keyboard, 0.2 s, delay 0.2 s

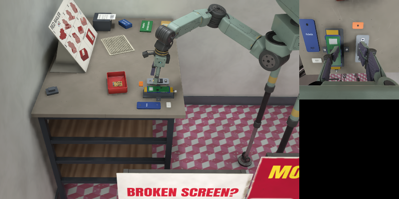R 42 962 1318, -15 99 4, 0 -4 100, 56. Base. Camera 1034, 1 64 76, 100 -1 0

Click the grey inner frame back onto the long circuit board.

> d5 f14 w17 k1 l3
